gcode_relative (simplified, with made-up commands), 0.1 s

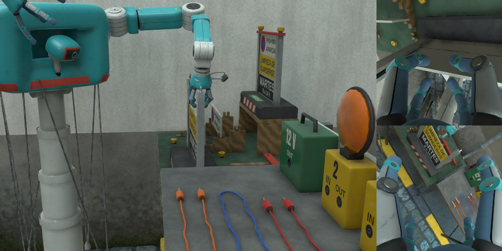R 341 -119 1296, 13 78 -61, 98 -19 -3, 126, tips 0 -73 123, 72 0 123, 0 72 123, -72 0 123. L 364 443 988, -30 19 -93, 94 19 -27, 42, tips 0 28 123, 27 0 123, 0 -27 123, -27 0 123. Base. Camera 1538 -579 1300, -75 61 -25, 64 77 0

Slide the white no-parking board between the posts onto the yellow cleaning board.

T2 G91 G1 X-9.0 Y21.8 Z0.7 A0.0 B0.0 C0.0 S43.8
